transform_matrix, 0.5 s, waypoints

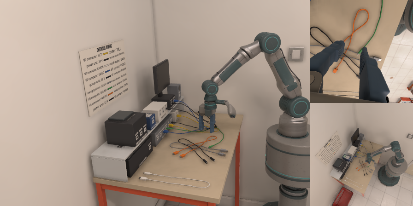R 433 284 913, 0 0 -100, -100 6 0, 45. Base. Camera -34 1744 1594, 46 -83 -31, -88 -46 -8
matrix: -0.061 -0.998 -0.002 0.433 -0.998 0.061 -0.003 0.284 0.003 0.002 -1.000 0.913; gripper: 0.045
base: 0.000 0.000 0.000

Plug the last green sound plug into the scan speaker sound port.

matrix: 0.062 -0.998 -0.006 0.407 -0.998 -0.062 -0.004 0.301 0.004 0.007 -1.000 0.878
